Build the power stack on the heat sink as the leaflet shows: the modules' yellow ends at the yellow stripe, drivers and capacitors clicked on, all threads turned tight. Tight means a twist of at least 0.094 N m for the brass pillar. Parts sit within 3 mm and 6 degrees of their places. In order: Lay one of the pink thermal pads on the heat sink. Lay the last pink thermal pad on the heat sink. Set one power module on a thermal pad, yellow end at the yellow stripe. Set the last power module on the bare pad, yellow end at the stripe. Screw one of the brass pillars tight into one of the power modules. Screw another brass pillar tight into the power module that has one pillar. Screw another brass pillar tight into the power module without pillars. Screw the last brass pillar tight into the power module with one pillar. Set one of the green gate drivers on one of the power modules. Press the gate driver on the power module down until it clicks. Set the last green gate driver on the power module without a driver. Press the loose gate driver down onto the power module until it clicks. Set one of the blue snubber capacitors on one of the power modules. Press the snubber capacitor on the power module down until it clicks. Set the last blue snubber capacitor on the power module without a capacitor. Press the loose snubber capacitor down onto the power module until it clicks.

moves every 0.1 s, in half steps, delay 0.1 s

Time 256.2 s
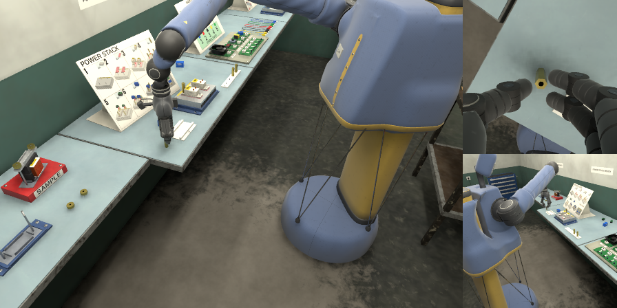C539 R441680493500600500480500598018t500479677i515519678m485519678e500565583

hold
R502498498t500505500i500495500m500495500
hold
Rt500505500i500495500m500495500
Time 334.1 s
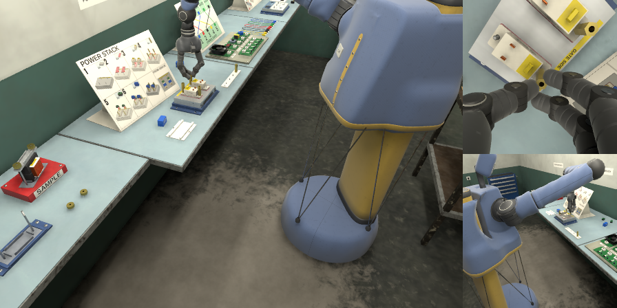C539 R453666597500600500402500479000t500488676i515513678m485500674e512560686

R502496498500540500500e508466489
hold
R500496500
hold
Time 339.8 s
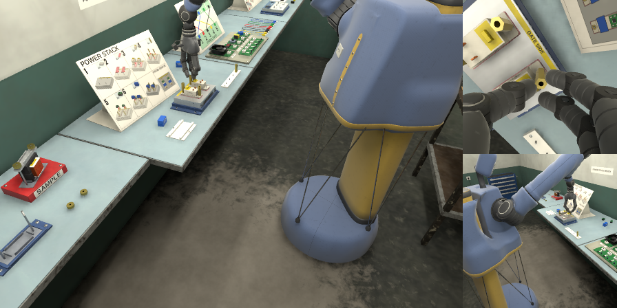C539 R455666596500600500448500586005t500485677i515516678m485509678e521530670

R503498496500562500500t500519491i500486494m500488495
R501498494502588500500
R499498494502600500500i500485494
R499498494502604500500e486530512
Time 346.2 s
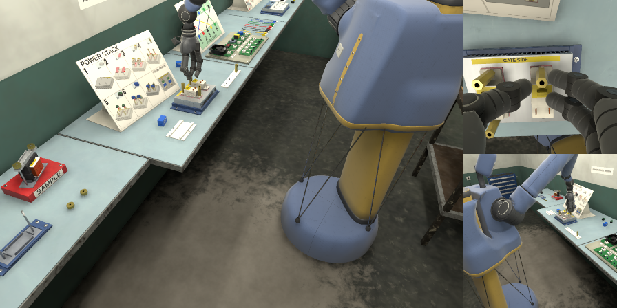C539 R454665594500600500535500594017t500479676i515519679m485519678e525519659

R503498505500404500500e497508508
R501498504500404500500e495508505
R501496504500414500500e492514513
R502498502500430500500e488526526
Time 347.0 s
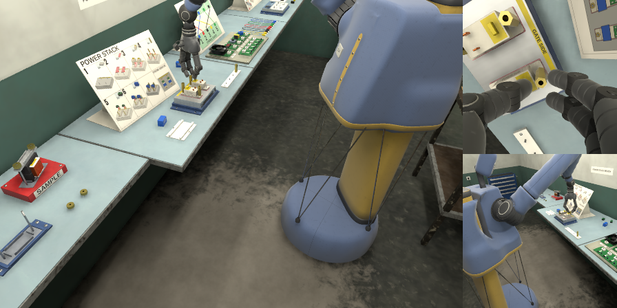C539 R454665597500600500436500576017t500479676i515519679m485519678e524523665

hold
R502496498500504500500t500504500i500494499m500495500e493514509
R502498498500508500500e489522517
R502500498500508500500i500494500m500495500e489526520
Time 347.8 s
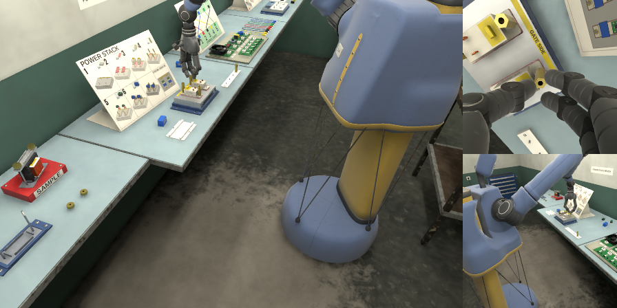C539 R455665596500600500441501581006t500485676i515515678m485511678e522528669

R502500498500516500500t500508496i500491497m500494497
R503500496502520500500t500518490i500483493m500487493
R503500496502530500500t500526486i500478490m500481490
R503498494502558500500t500524487m500486493
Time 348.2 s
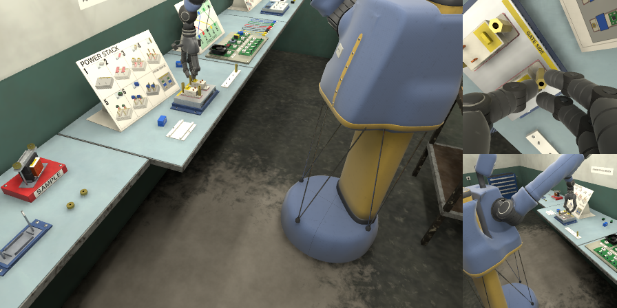C539 R455666596500600500451500587000t500487675i515514678m485504675e521531671

R501498494500586500500t500523488i500478490
R501498494500600500500
R499498494500602500500i500477489e486532514
R499498494502604500500
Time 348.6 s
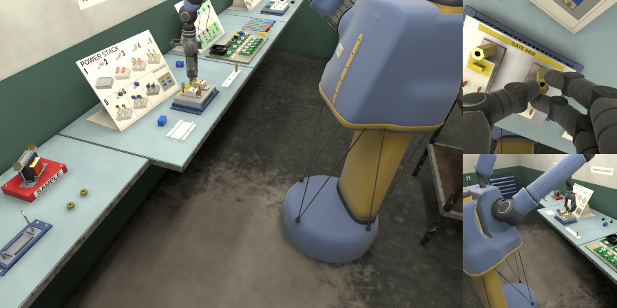C539 R455666595500600500503500600000t500489675i515514678m485499673e519536674

R499498494502604500500
R497498495502604500500e486532510
R497496495500604500500
R496496497500604500500
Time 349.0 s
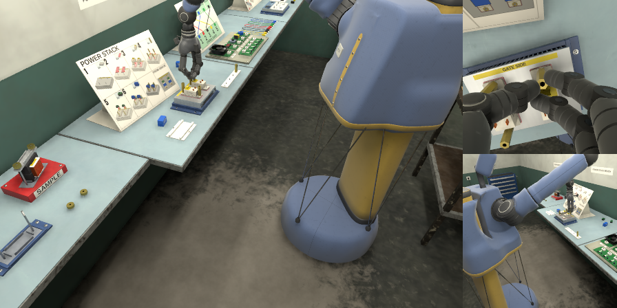C539 R454666594500600500570500572000t500489675i515514678m485499673e516541676

R496498497500604500500e488530510
R496498497502604500500
R496496499502604500500
R496496499500604500500e490530511
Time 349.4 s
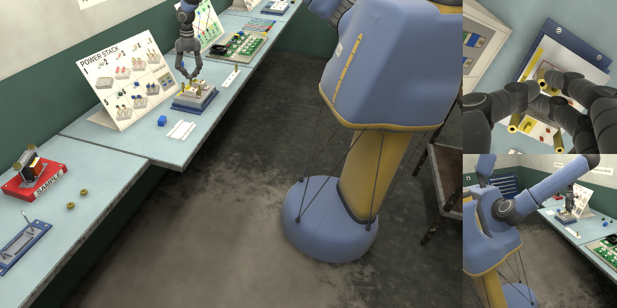C539 R453666594500600500600500504000t500489675i515514678m485499673e514547678

R498496502500604500500
R498496502502602500500
R500498502502602500500e493526509
R500498502502604500500
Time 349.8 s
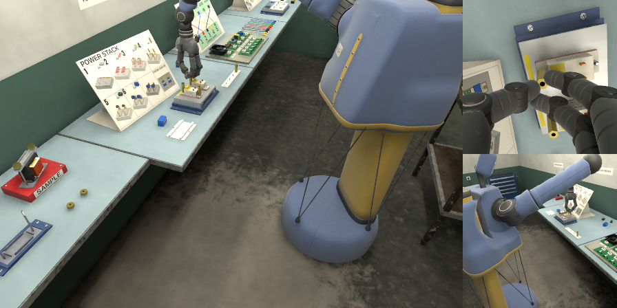C539 R452666594500600500582499443000t500489675i515514678m485499673e513553680

R500496502500604502500
R501496504500604500500e496526514
R501496504500602500500
R504496503502602500500e497518508
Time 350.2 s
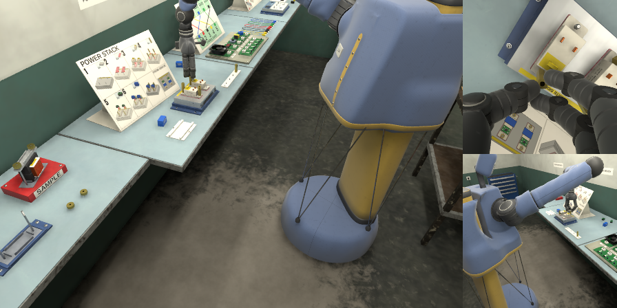C539 R451666596500600500512499401000t500489675i515514678m485499673e512557683

R504496503502600500500
R504496501502596500500
R504496501500594500500e498518510
R504496501500592500500e504490501
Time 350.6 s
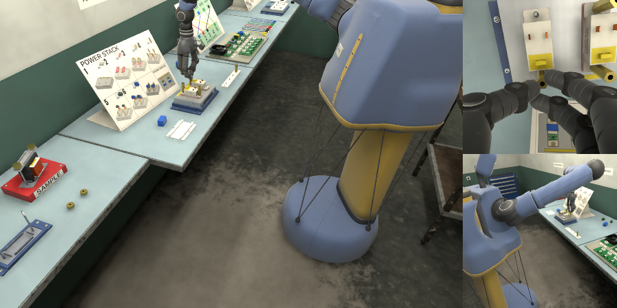C539 R452666597501600500451500413000t500489675i515514678m485499673e511561685

R506496499502590500500e504486499
R506496499502590500500e502498502
R504498499500574502500e504490499
R502498498500554502500e510466489
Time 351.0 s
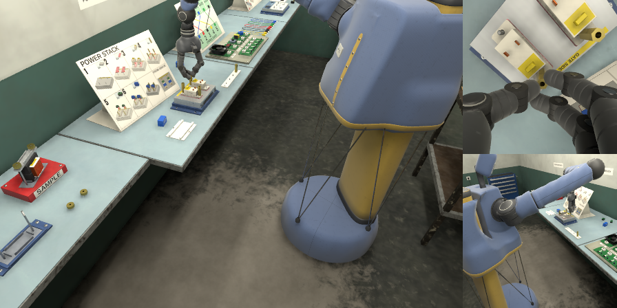C539 R453666597500600500405500469000t500489675i515514678m485499673e512560686

R502496498500544500500e511452481
R502496498500540500500e508462485
R500496498500526500500
R500496498500512500500
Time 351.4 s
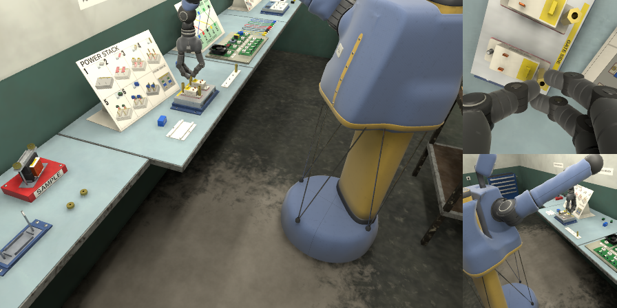C539 R454666597500600500400500503000t500489675i515513677m485499673e514552683

hold
R502498498500500500500
hold
Rt500522489i500476488
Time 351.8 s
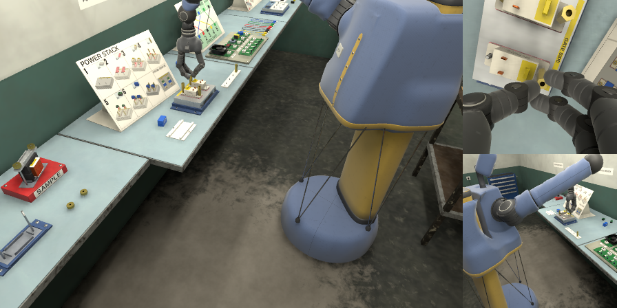C539 R454666597501600499400501508000t500489675i515514677m485499673e515552683

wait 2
R502496498t500520490i500478490m500492496
Rt500509496i500490496m500496498
R502494498t500499500i500501500m500501500
R502492498t500498500i500501500m500502500
R502490498t500497500i500502500m500503500
R502486498t500497500i500503500m500504500
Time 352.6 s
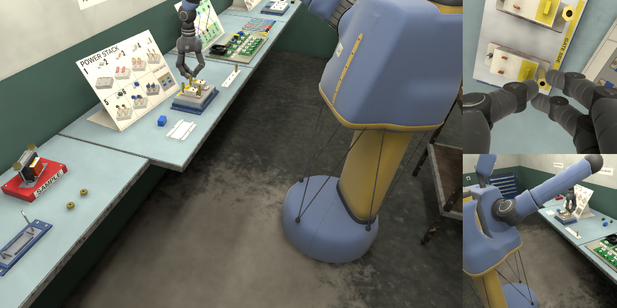C539 R454666597501600499400501508000t500487675i515516678m485500673e515551683

R504472501500498502500t500496500i500504499m500512502
R507458505501492504500t500496501i500504500m500514504
R522454518502472514500t500496501i500501500m500513504
R537462532502450525500m500508503e555476565
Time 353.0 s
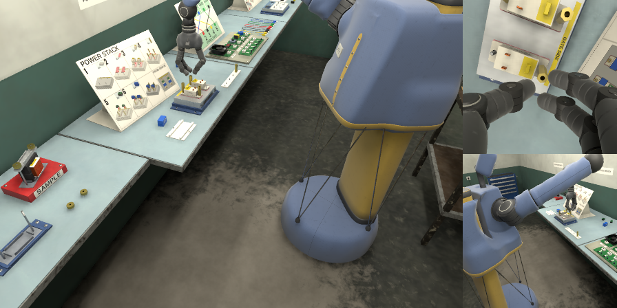C539 R454661598499600500400499506010t500482675i515520678m485510675e517549685

R549472546505436531500m500505501e568480584
R553482551509428532500e569492586
R553490551516424527500t500499500e564498581
R555494551521424522500e560506572
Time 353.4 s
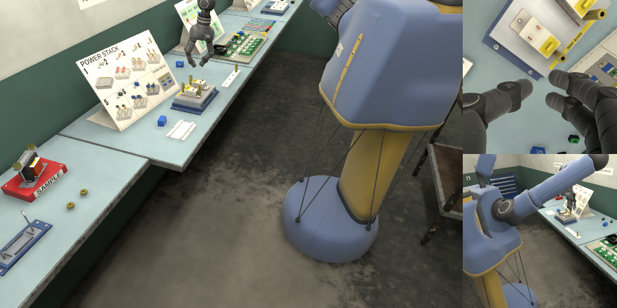C539 R461655605482598499406482470016t500480676i515520678m485518678e530544700

R553496551524424514500e555508565
R554500555527424506500e551512561
R554500555528424500500e548512554
R554504555529422498500e549514550
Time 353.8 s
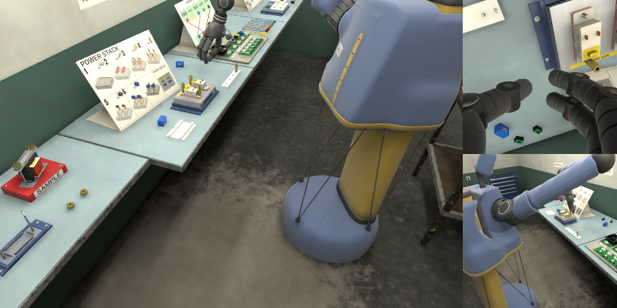C539 R472655616468595499440479423018t500479676i515520678m485519678e542545713

R554504555529422496500e549516550
R552506555529424496500e547522550
R552508555529422494500e547526550
R550510554528422492500e547530548
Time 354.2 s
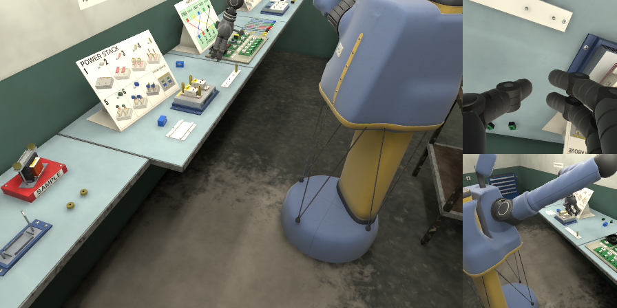C539 R483656629469595501491498400018t500479676i515519678m485519678e552548724

R552512555526422488500e545532546
R552514555523422481500e544534543
R548516552518424476500e538534538
R546520552513426472500e533536534
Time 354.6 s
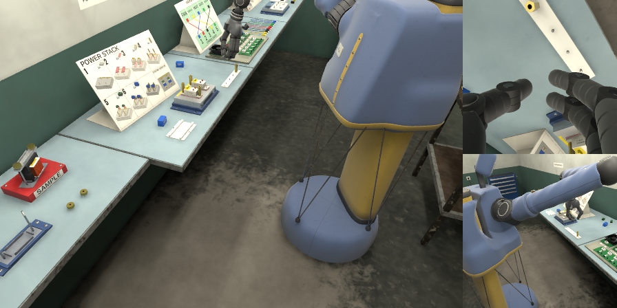C539 R495659642476597503552515416018t500479676i515519678m485519678e562554734

R545526550507426471500e530538531
R542534545502432472500
R530538531501452480500
R518538517500474488500
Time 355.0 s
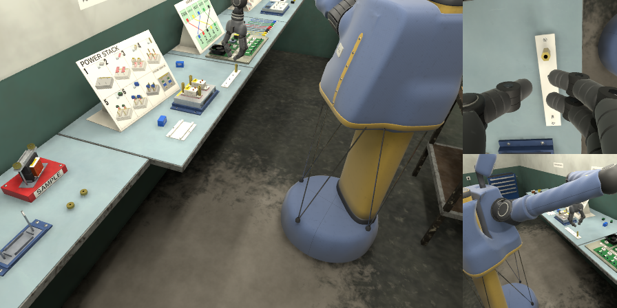C539 R504665653495600500589505455018t500479676i515519678m485519678e569561740

R508522503501490494500
R504506499
hold
R502496498
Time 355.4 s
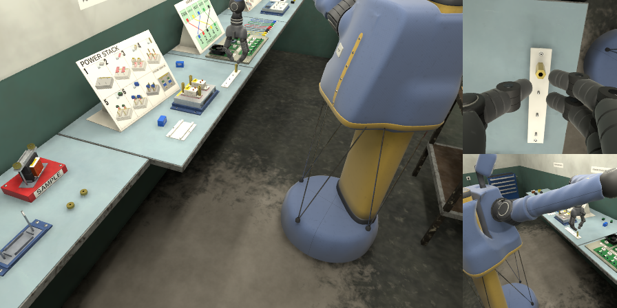C539 R506671655500600500594499466018t500479676i515519678m485519678e568564741

hold
hold
R502508500
R502518500
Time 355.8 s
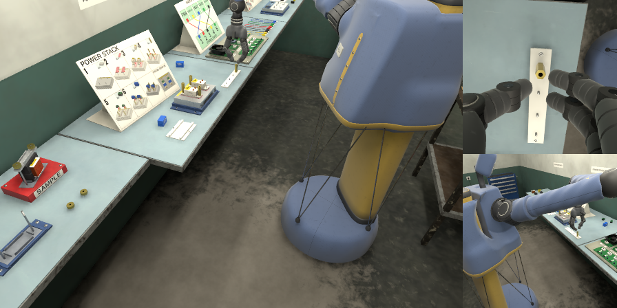C539 R506671655500600500594500466018t500479676i515519678m485519678e568564741

R502522502
R502520500
R502518498e501508504
R502516498
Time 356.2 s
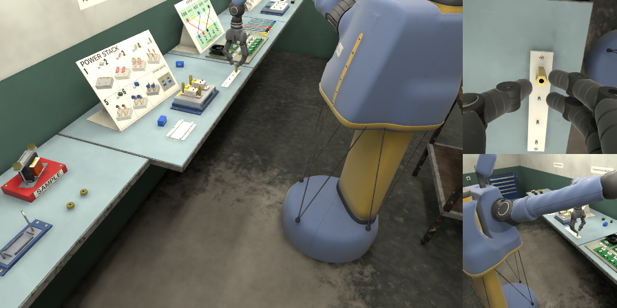C539 R506676656501600500594499466018t500479676i515519678m485519678e567566741

hold
R502500498
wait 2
Rt500504500i500496500m500496500
hold
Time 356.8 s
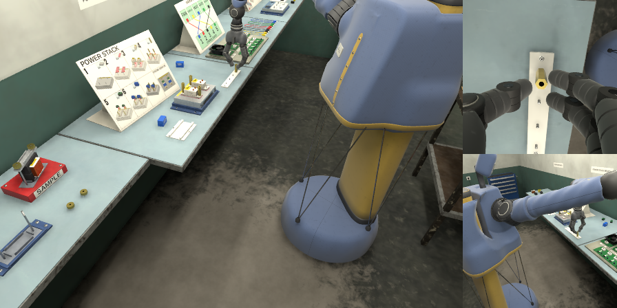C539 R506678656500600500594500466018t500479676i515519678m485519678e566566741

Rt500504500i500496500m500496500
Rt500504500i500495500m500496500
Rt500504500m500496500
Rt500504500i500499500m500496500
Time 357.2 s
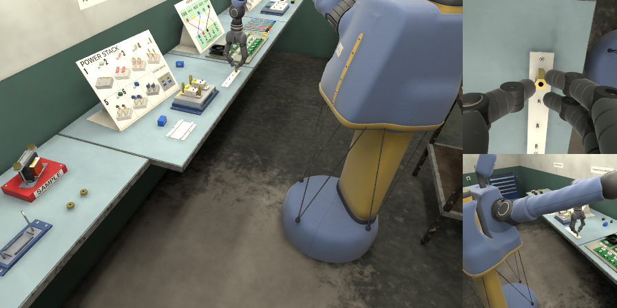C539 R506678656500600500594500466009t500484676i515515678m485515678e566566741

Rt500499500m500496500
Ri500500499m500496500
Rm500496500
Rt500504499i500498499m500500499
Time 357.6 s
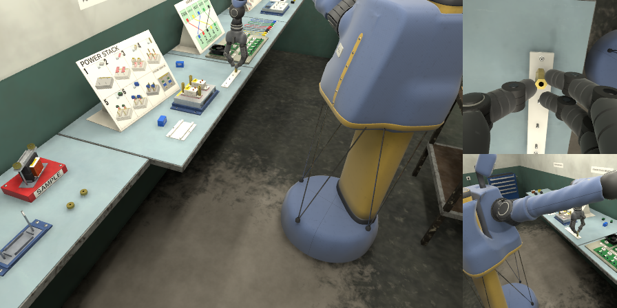C539 R506678656500600500594500466006t500484677i515515678m485510678e566566741

Rt500508498i500494499m500498499
Rt500510496i500492497m500496497
R500486498500498500500i500491497m500496498
R501466496i500490496
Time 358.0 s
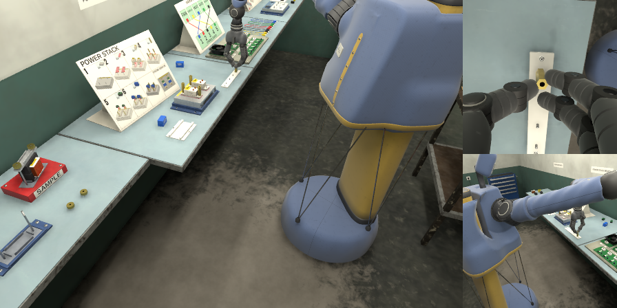C539 R506678656500600500594500466002t500487676i515515678m485508677e566566741

R494448485500482502500m500498500
R486438463500456502500t500506498e487462480
R476442446502430502500e468444461
R470450433502414502500e455442450
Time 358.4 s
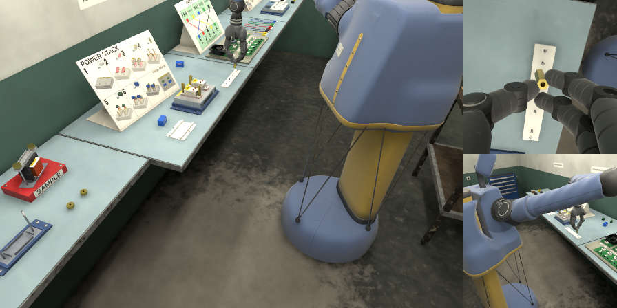C539 R505669653499600499598500480000t500488675i515515678m485504675e566562739

R467462428502408502500e452450448
R467468428502406502500e452456448
R469472428501406504500e456462446
R469474428501406504500e458464447
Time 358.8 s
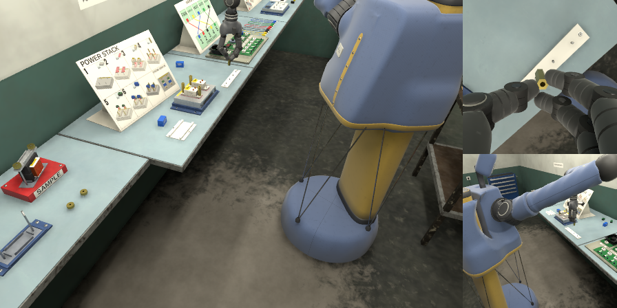C539 R498661638498600501590501543000t500488676i515515678m485504675e555549727

R467478426502406502500e456466444
R467480426502406502500e457466441
R467482428502406502500e461468441
R467482428504406503500i500489496e459472439
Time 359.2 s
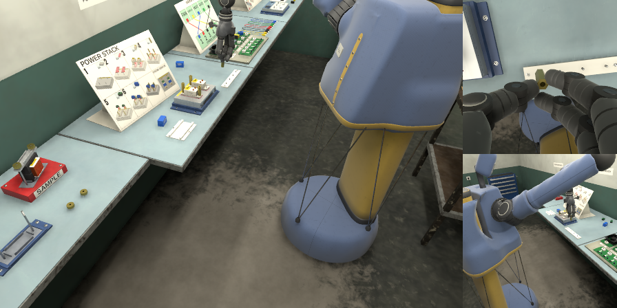C539 R490657623496600501543501590000t500488676i515515678m485504675e545540713

R469486428504406503500e461474437
R467488428504406503500e464476436
R467490428504404503500e464478436
R469494428506406503500e464480434
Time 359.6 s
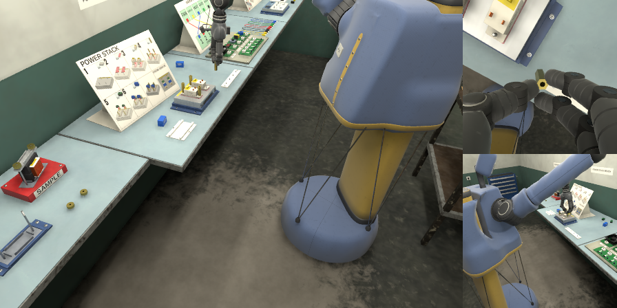C539 R483654609495600501477498597000t500488676i515515678m485504675e537532698

R469500428506408503500e464482434
R472510435506414503500e466490436
R478518448504432503500e469500451
R489530468502458502500e474512470
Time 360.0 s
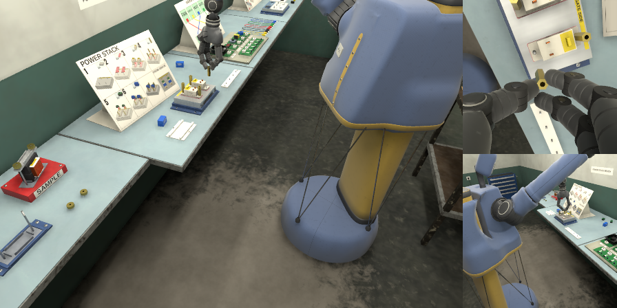C539 R476655594493600502422493562000t500488676i515515678m485504675e529528683

R494526485500480502500
R499512496500492502500
hold
R505496497
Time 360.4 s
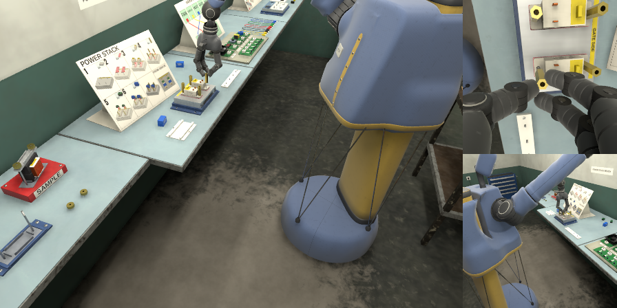C539 R473660590492600501411492545000t500488676i515515678m485504675e525529678

hold
R502496498500498500500
R500496500500492500500
R500496500500486500500
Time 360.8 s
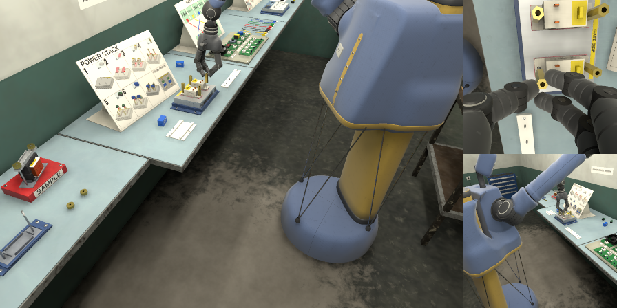C539 R474660590492600501411492545000t500488676i515515678m485504675e525529678

R502498498500484500500
R502498498500484498500
R502496498500484498500
R500496498502484498500i500488496
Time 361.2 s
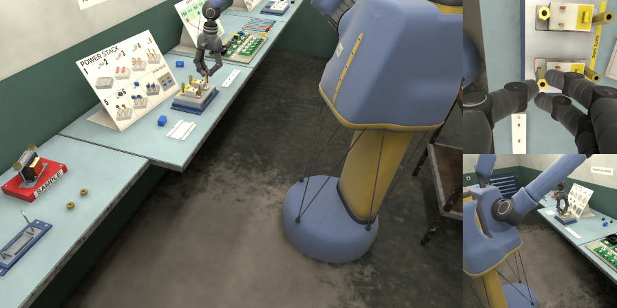C539 R473660590492600500406493534000t500488676i515515678m485504675e526529679

R502496500502484500500
R502502500500486500500
R502512500500492500500
R502514498500496500500
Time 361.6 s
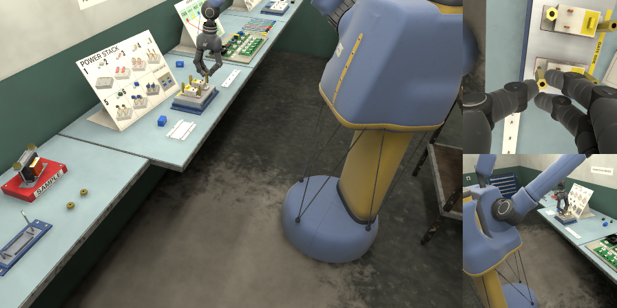C539 R473660590493600500403493524000t500488676i515514678m485504675e526529679

hold
R502498498
hold
hold
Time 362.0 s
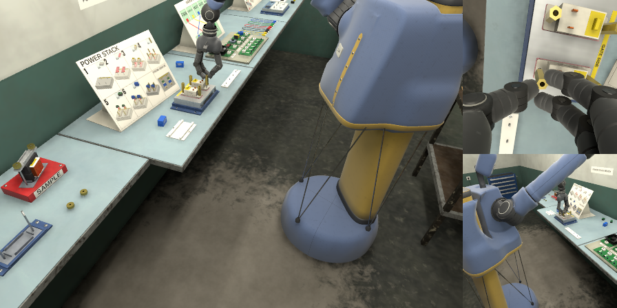C539 R473662590493600500403493522000t500488676i515514678m485504675e525530679

R500500498
R498502498
R498506498
R500506498
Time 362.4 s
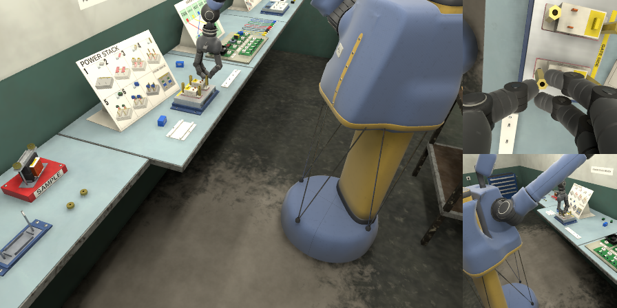C539 R473663590493600500403493522000t500488676i515514678m485504675e525530678

R502506498
R502504498
R502506498t500506498i500488495
R502506498
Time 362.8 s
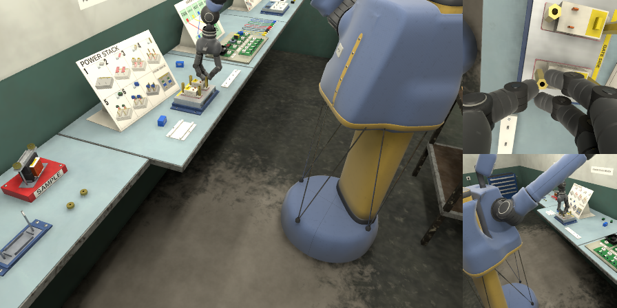C539 R473665590493600500403493522000t500488676i515514678m485504675e524531678

R502506498
R502498498
hold
hold
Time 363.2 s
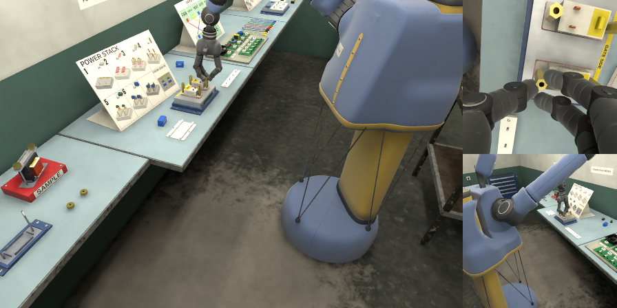C539 R473666590493600500403493522000t500487676i515513678m485504675e523532678

hold
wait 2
R503498496498528498500
R503500494496558497500
R503500494496582497500
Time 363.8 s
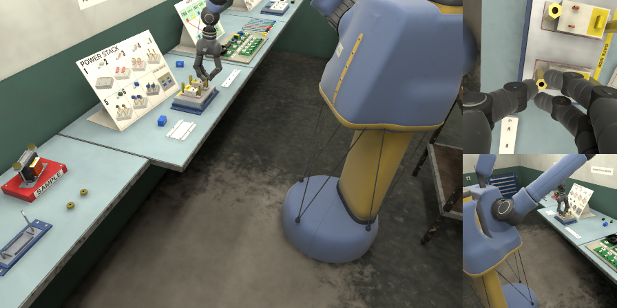C539 R473666590493600500403493523000t500487676i515513678m485504675e523532679

R503498492497596495500e487522504
R503500492497602495500e487522504
R501500492497602495500e487526506
R501498492497604495500e485530506
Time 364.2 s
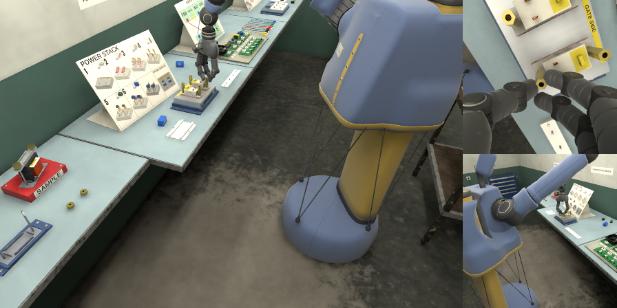C539 R473666589496600500434498575000t500487676i515513678m485504675e521536680

R499498492499604496500e485528504
R497500491501604496500e484528501
R497500493500604498500e486526502
R497500493500602500500
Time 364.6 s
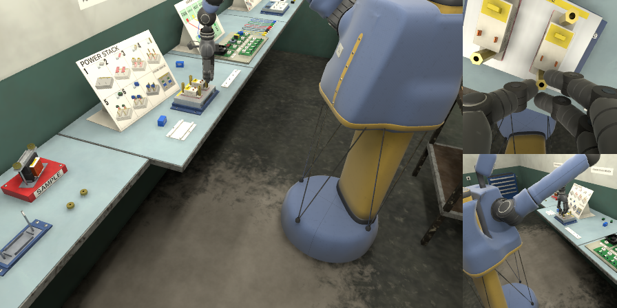C539 R474666588500600500511500599000t500487676i515513678m485504675e518541680

R497500495500602500500
R495498495500604500500e489526504
R495500495500604500500
R494500497500604500500
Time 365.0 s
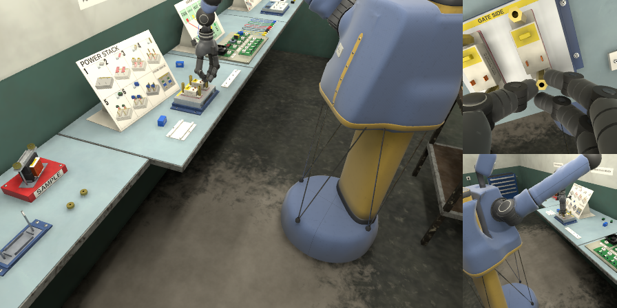C539 R473666587500600499575500566000t500487676i515514678m485504675e516546681

R494500497500604500500e491524505
R494500499502602500500
R494498499502604500500
R494498501500602500500e493524509
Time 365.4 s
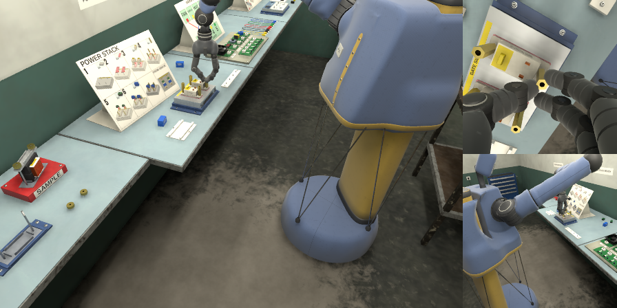C539 R471666587500600500600500498000t500488676i515514678m485504675e515550682

R495500503500604500500
R495498503500602500500e496520510
R497498504502602500500
R497498504502602502500
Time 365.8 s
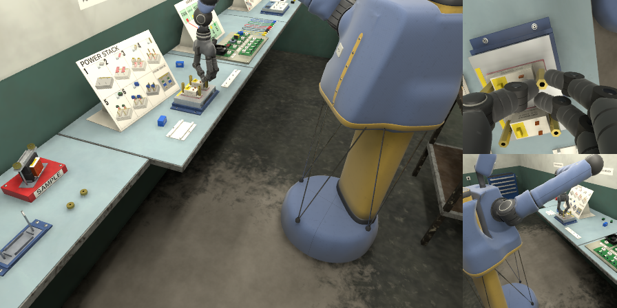C539 R470666588500600500579500438000t500488676i515514678m485504675e514554684

R499500504502604502500e496522512
R499498504500604500500
R501498504500600500500e498518510
R501500504500596500500e506490503
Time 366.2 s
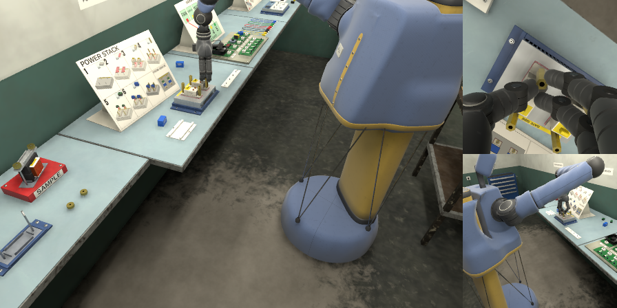C539 R470666589500600500517500401000t500488676i515514678m485504675e513558686

R503498505502596500500e508480499
R504498503502598500500
R504500503502600500500e498516510
R506498503500598502500
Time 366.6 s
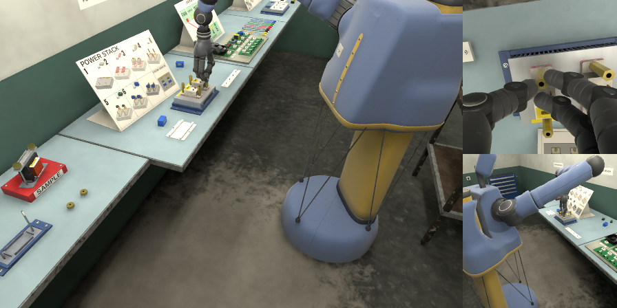C539 R471666590500600500442500419000t500487677i515513678m485504675e514556686

R506498501500598502500e498516510
R506500501500586500500e504496503
R504500499502568500500e509468493
R504498499502542500500e509468491
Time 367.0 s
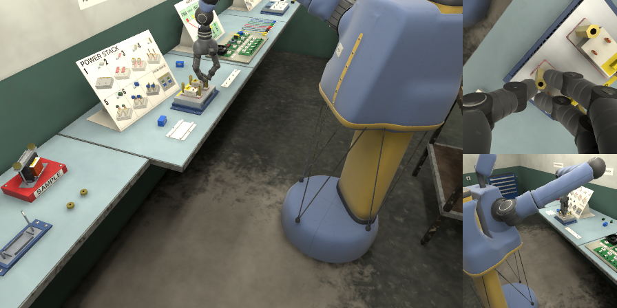C539 R472666590500600500406500466000t500487677i515513678m485504675e514558687

R502498498500518500500
hold
hold
R500498498502498500500t500505498i500493497e502490498
